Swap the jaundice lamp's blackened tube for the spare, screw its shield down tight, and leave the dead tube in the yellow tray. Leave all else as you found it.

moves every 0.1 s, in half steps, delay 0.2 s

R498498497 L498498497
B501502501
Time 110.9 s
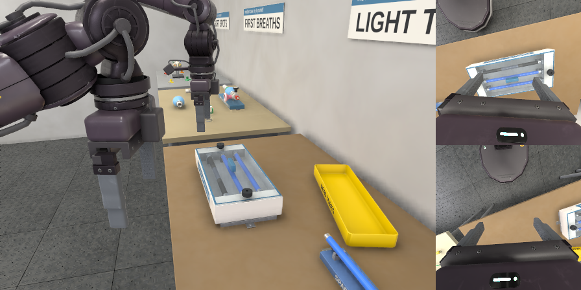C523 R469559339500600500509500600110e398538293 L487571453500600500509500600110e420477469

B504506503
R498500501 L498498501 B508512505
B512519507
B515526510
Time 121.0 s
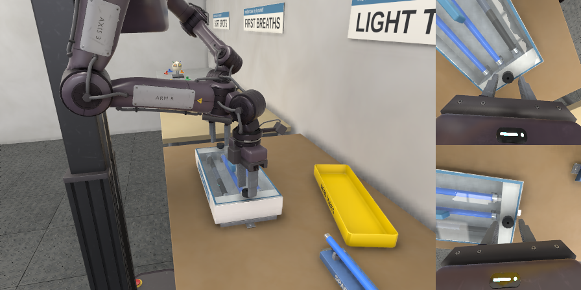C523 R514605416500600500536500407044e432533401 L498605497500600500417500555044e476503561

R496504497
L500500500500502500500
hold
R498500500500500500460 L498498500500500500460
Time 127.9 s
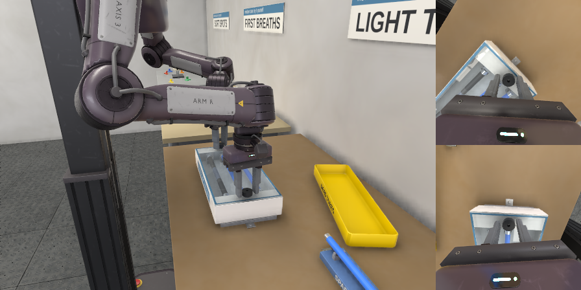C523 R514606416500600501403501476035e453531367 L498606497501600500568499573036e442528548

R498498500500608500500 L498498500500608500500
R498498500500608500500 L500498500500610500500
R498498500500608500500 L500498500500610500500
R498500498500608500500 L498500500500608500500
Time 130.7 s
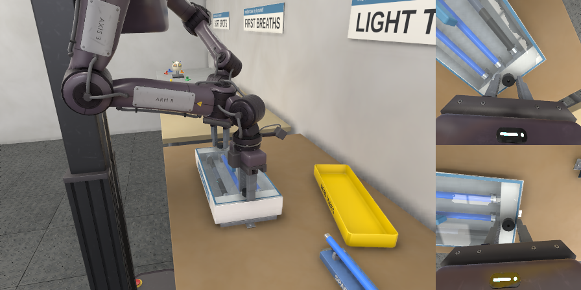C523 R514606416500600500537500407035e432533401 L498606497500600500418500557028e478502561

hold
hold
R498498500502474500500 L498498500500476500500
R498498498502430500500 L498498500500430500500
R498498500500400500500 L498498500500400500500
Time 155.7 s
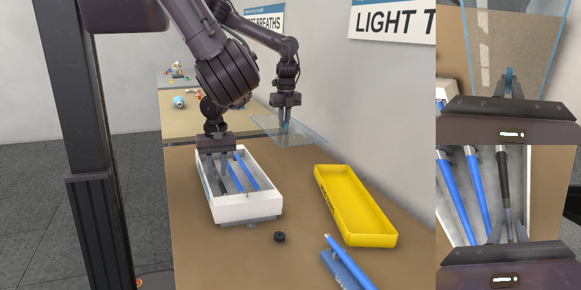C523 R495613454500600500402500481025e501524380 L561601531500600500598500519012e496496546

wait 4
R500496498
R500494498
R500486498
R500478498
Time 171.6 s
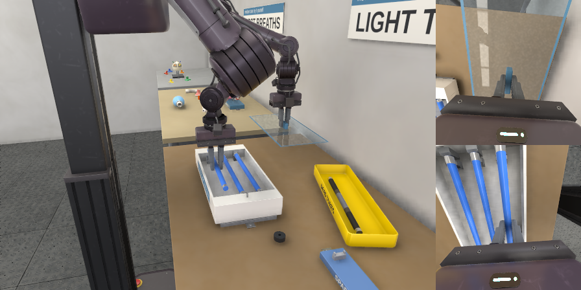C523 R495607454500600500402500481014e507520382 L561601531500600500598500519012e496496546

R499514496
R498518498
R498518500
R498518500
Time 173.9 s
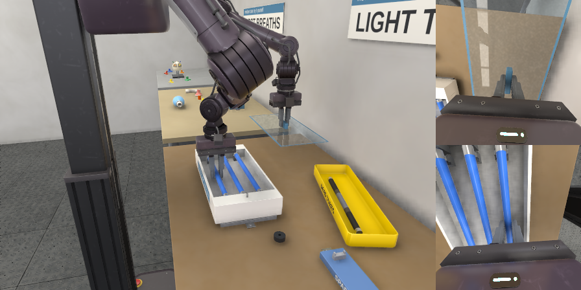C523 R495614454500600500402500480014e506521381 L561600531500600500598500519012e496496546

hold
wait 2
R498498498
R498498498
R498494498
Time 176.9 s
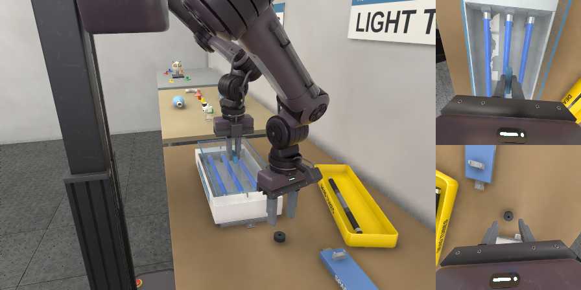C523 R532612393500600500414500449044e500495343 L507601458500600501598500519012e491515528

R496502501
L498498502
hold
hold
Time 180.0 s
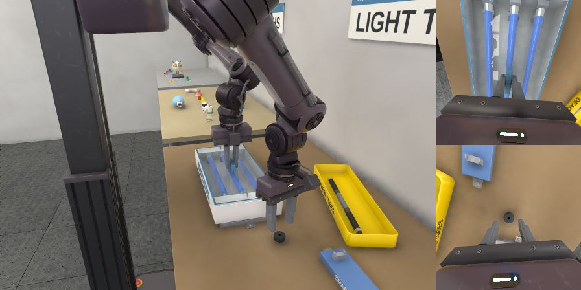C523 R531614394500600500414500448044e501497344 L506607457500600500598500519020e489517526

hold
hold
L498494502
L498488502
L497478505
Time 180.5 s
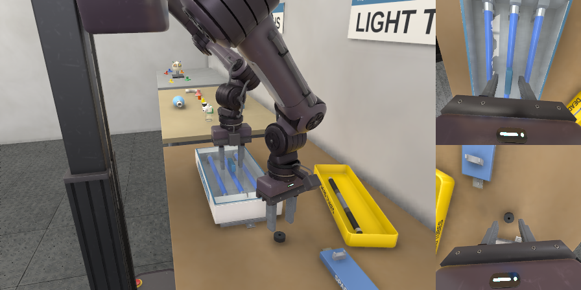C523 R531614394500600500414500448044e501497344 L506607457500600500598500519044e489517526

L495470513
L493468533500498500500e510480533
Re509498504 L491472555500494500500e514464554
L487480577500490500500e508454571
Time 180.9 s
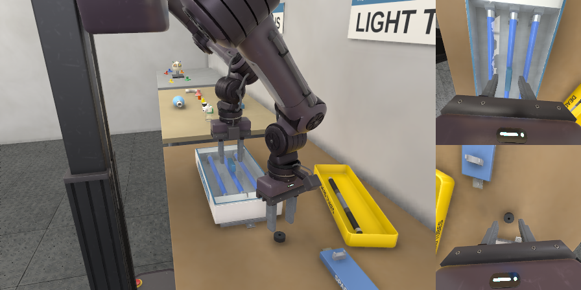C523 R531614394500600500414500448044e501497344 L506602458500600500598500519044e490516528

L485490595500484500500e487460585
L485498605500478500500e464470591
L485500607500472500500e450474590
L485498605500470500500
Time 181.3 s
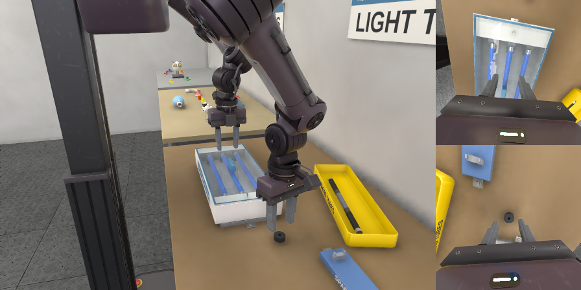C523 R532615394500600500414500448044e501496344 L504598477500600500596500529044e490508543

L485498605500472500500
L487500606500472500500
L487502606500470500500
L489506596500470500500
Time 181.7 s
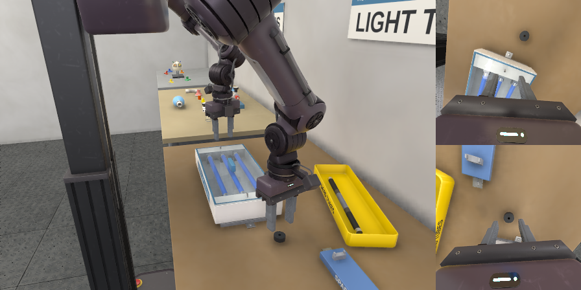C523 R531614394500600500414500448044e501496344 L501598500500600500587500549044e477501562

L490514582500470500500
L492528560500470500500
L495544534500472500500
L497550516500474500500
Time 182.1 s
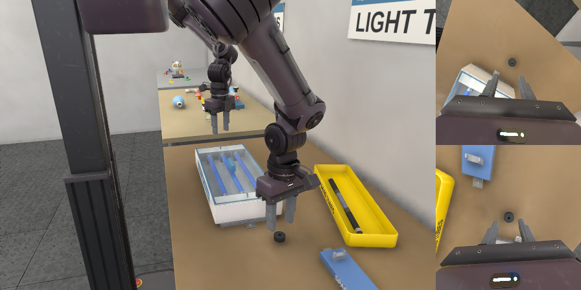C523 R531614394500600500414500448044e501496344 L499601520500600500573500568044e463495574

L497548504500476498500
L498538500500482498500
L498526500500488500500
L498512500500494500500
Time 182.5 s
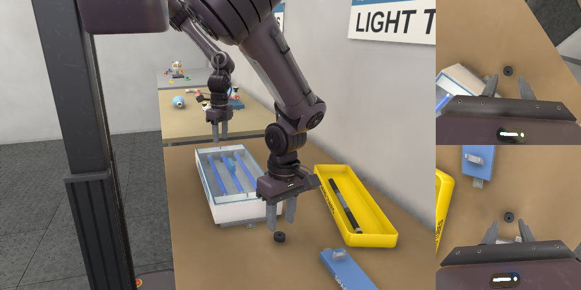C523 R532614394500600500414500448044e501496344 L498612523500600500559500581044e460498573

L498504500
hold
hold
hold
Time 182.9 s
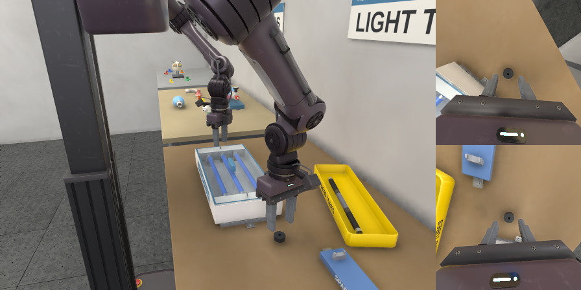C523 R531614394500600500414500448044e501496344 L498614523500600500556500583044e461500572

hold
hold
L500498500
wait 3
R498504500500498500500 L498504500
R498510500 L498512500
R496520499 L498522500
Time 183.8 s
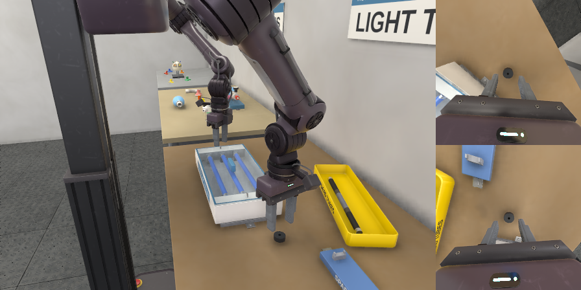C523 R531614394500600500414500448044e501496344 L499614523500600500556500583044e461500572

R496526497500498500500 L498528498
R498530498 L498530498
R498528500 L498528500
R496520501 L498520500
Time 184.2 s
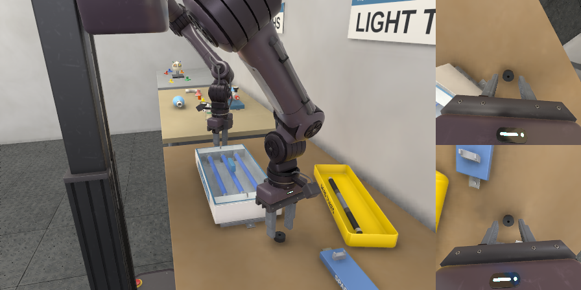C523 R531619394500600500415500447044e502498346 L499620523500600500556500583044e462502570

R498510502 L498510502
L498504502
R498500500
hold
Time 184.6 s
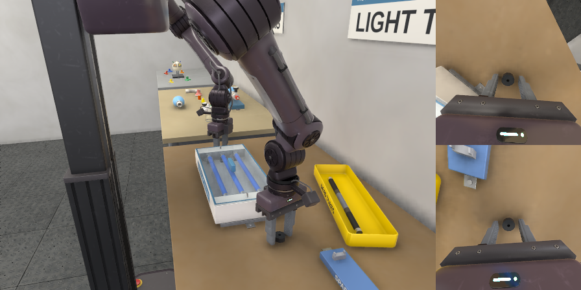C523 R531624394500600500415500447044e502501348 L499623523500600500556500583044e462505568

R498498500500500500460 L498498500500500500460
R498498500500500500460 L498498500500500500460
R498498500500500500460 L498500500500500500460
L498500500
L498498500500500500463
R500498500500500500465 L498498500
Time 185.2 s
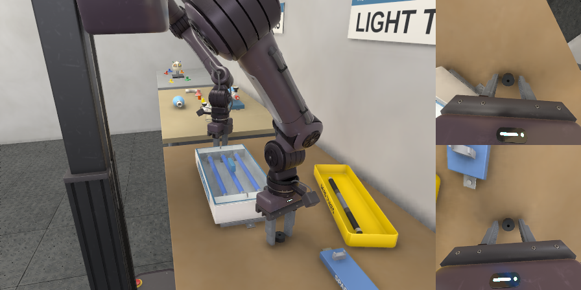C523 R531624394500600500415500447044e502501348 L499624523500600500556500583037e462505568

hold
R498500502
hold
hold
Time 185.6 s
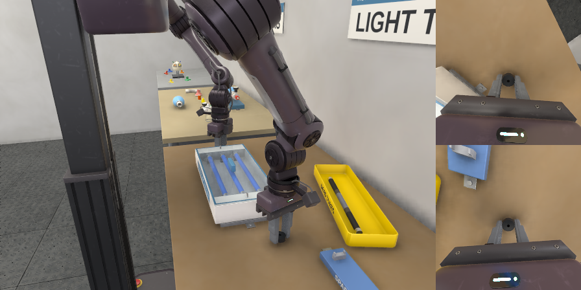C523 R531624394500600500415500447026e502501348 L499624523500600500556500583026e462505568

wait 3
R498492500 L498492500500498500500
R498484500500496500500 L498480500500496500500
R500464500500492498500 L500458502500488498500
R498444500500486498500 L498438500500478500500
R495426503500478500500 L498422491500468500500e492472519
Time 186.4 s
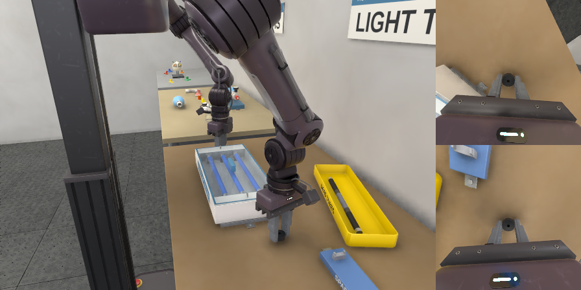C523 R531622394500600500416500446026e502500347 L499622522500600500554500584026e462504569

R492420511500474500500 L498418481500462500500e499474514
R479430524500472500500 L500432459500458500500
R467448540500470502500 L498454436500458500500
R456468558498468502500 L498478418500458500500
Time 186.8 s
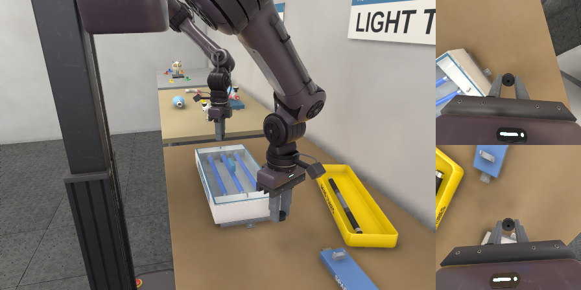C523 R530607395501600500425501434026e501492342 L499606520500600500534500594026e459498573

R445486571500468500500 L497494412500456500500
R446498569500470500500 L496506428500458500500
R452504556500470500500 L497510453500462500500
R466508540500474500500 L497512475500470500500
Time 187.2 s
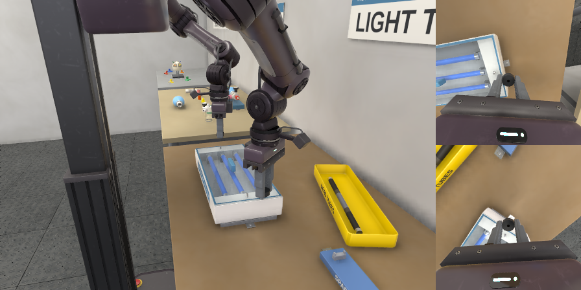C523 R521599407500600500443500418026e503493344 L499600504500600500502500600026e465505567

R479512522500478500500 L498510491498480500500
R490510510500484500500 L498506500498490500500
R497506504500492500500
R500502500500496500500
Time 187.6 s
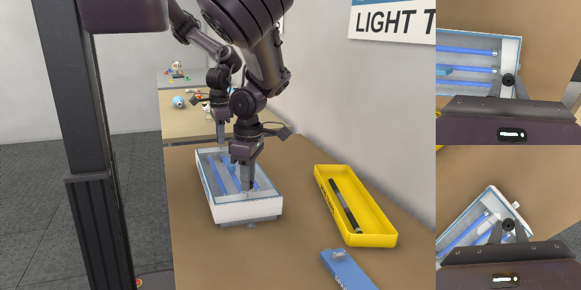C523 R514601416500600500461500408026e506498349 L498602497500600500479500598026e467510562

hold
hold
hold
R498502500500496498500e507496504 L498502500500496500500
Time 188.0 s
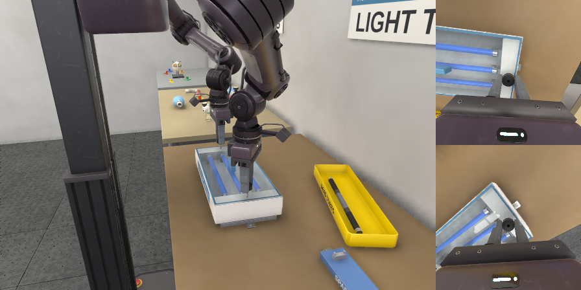C523 R514602416500600500465500406026e506498349 L498602497500600500478500598026e466510562

R498504500500490498500 L498504500500490500500
R498508500500482500500 L498508500500482500500e505502497
R500510502500476500500 L498510500500476500500
R498512502500472500500 L500512500500472500500
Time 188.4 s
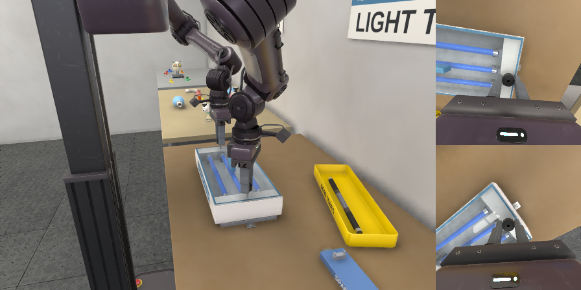C523 R514603416500600500468500405026e507498350 L498603497500600500474500597026e466511562

R498510500500472500500 L498512502500472500500
R498512500500480500500 L498508502500480500500
R498514500500488500500 L500504500500488500500
R498514498500494500500 L498502500500494500500
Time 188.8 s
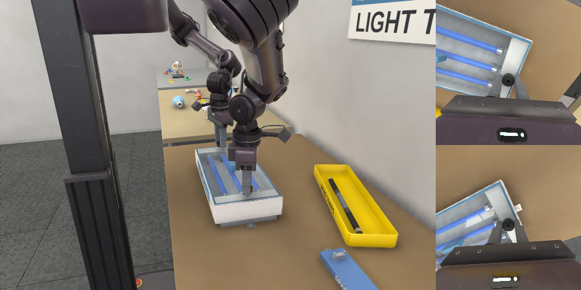C523 R514604416500600500488500401026e508498351 L498606497500600500455500590026e465512561

hold
L498502500500496500500
hold
hold
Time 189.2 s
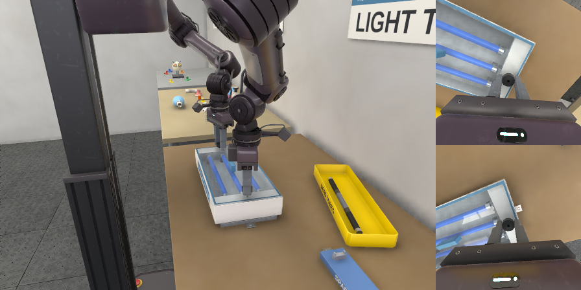C523 R514604416500600500494500400026e508498351 L499606497500600500451500587026e465512561

R498508498
R498502498
R498502500500512500500
R498502500500518500500
R496502501500504500500
R496502499500490500500
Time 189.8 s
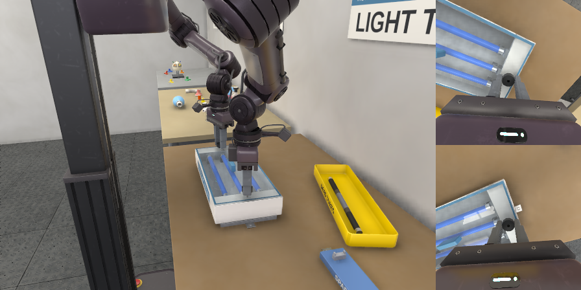C523 R514604416500600500490500400026e508498351 L499606497500600500451500587026e465512561

R496502499500498500500
R496502497500512500500
R496502497500502500500
R496502497500488500500
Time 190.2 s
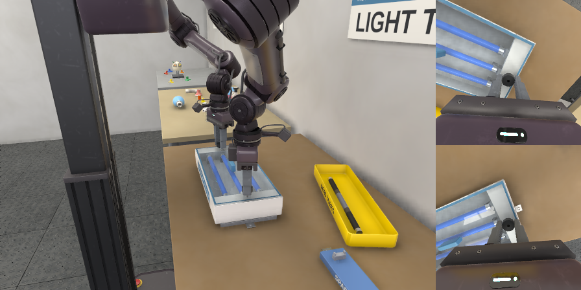C523 R514604416500600500490500400026e508498351 L499606497500600500451500587026e465512561

R498502498500498500500
R498502500500514500500
R498502500500504500500
R496502499500486500500
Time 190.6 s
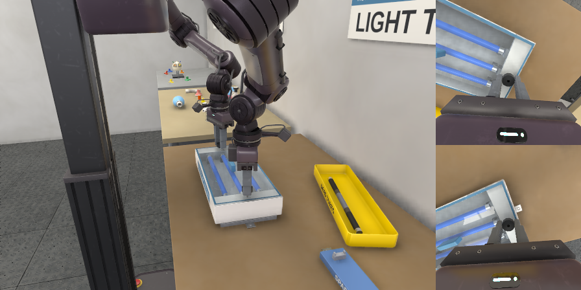C523 R514604416500600500491500400026e508498350 L499606497500600500451500587026e465512561

R496504499500486500500
R496508499
R496510499
R496514499
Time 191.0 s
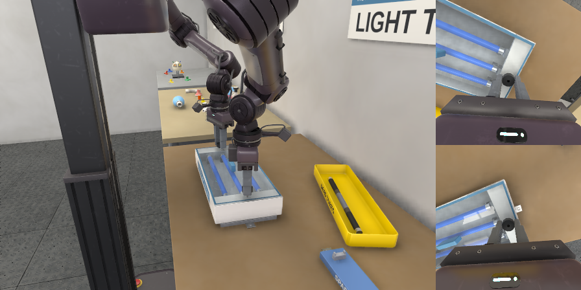C523 R514604416500600500494500400026e508498350 L499606497500600500451500587026e465512561

hold
hold
R496508499
R496502499500502500500
R498502502500512500500
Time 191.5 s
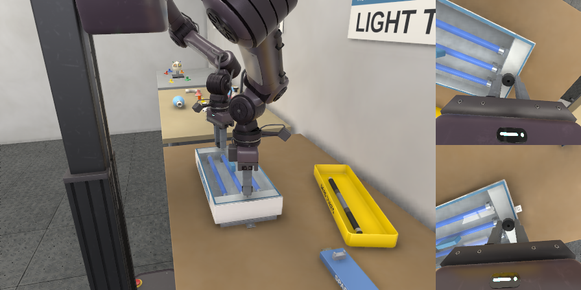C523 R514604416500600500494500400026e508498351 L499606497500600500451500587026e465512561

R497502504500518500500
R496502501500504500500
R494502501502490500500
R495502497502498500500
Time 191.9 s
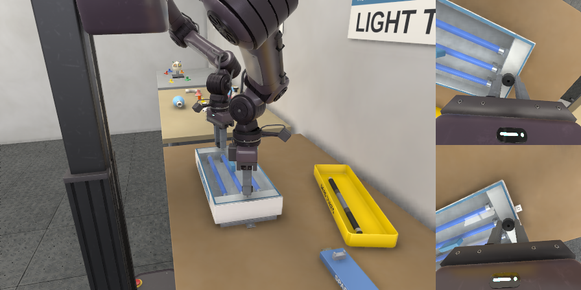C523 R514604416500600500487500401026e508498351 L499606497500600500451500587026e465512561

R495502495500512500500
R497502495500504500500
R501502496500490502500
R502502498498498502500
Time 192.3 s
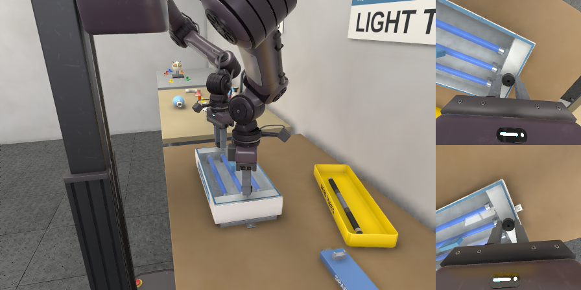C523 R514604416501600500487501401026e507498350 L499606497500600500451500587026e465512561

R502500502500512500500
R500498502500502498500
R497498504500486498500
R497502504500486500500
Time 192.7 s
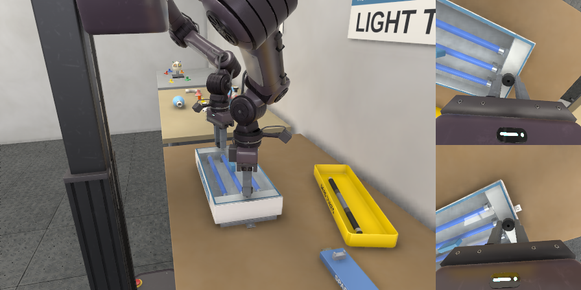C523 R514605416500600500487500401026e507498350 L499606497500600500451500587026e465512561

R498504502
R498506502
R498506502
hold
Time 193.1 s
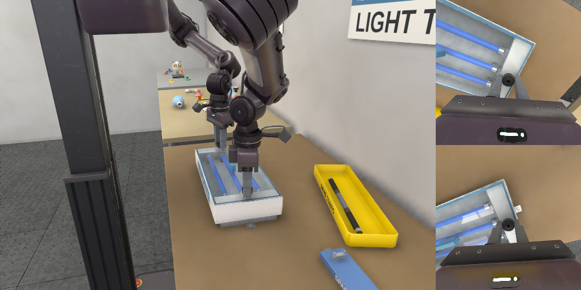C523 R514605416500600500494500400026e507498351 L499606497500600500451500587026e465512561

hold
R497500504500544498500e498502502 L498502500500542500500
R497500504500588498500 L498502500500584500500
R498500502500602500500 L498502500500602500500
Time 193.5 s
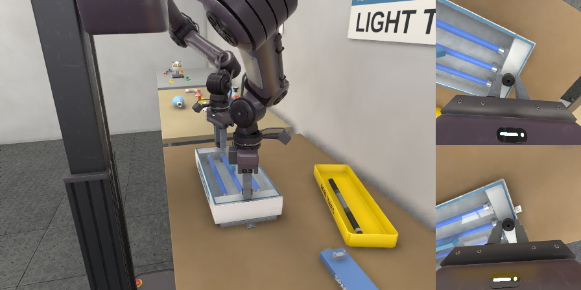C523 R514606416500600500494500400026e507498351 L499606497500600500451500587026e465512561

R498500502502604500500 L498502500500604500500
R498500502500606500500 L498502500500604500500e533480500
R498500502500604500500 L498502500500606500500
R498500502502602500500 L498502500500606500500
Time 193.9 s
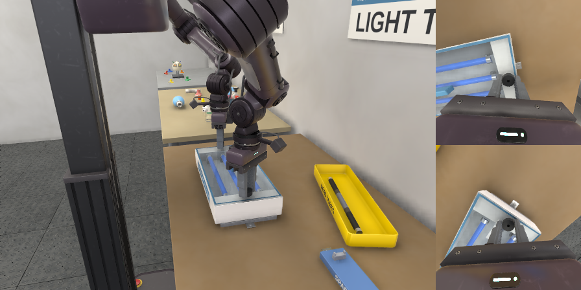C523 R514606416500600500430500429026e504501350 L499606497500600500519500598026e469509561

R498500500502602500500e486510497 L498502500500604500500e529478496
R498500500500602500500 L498502500500604500500
R498500500500604500500 L498502500500604500500
R498500500502604500500 L498502500500604500500e530478494
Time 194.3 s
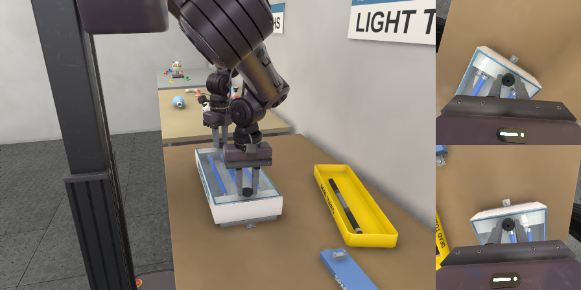C523 R514606416500600500400500500026e500504349 L498606497500600500583500556026e476504561

R498500500502602500500 L498502502500604500500
R498500500500602500500 L498502502500606500500
R498500500500604500500 L498502502500606500500e533474488
R498500500502604500500e485510501 L498502502500604500500
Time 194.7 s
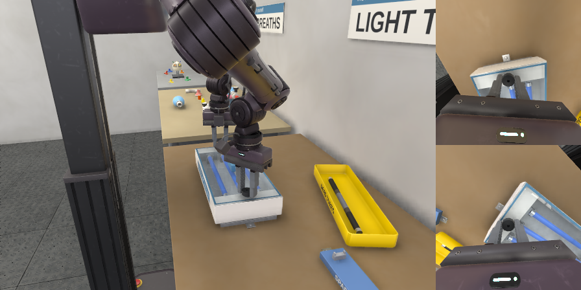C523 R514606416500600500429500571026e496507348 L498606497500600500598500481026e482499560

R498500502502602500500 L498502502500604500500
R498500502502602500500 L498502500500604500500
R496500501502598500500 L498502500500600500500
R496500501502576500500 L498502500500576500500
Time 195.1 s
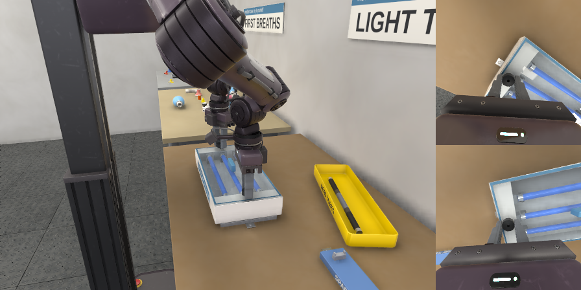C523 R514606416500600500500500600026e492510348 L498606497500600500555500417026e488493558

R498500502500552500500 L498502500500554500500e509494494
R498500502500540500500 L500502500500542500500e500502498
R497500504502538498500e475518505 L500502500500540500500
R497500504502538498500e434544515 L500502500500540500500e503500496
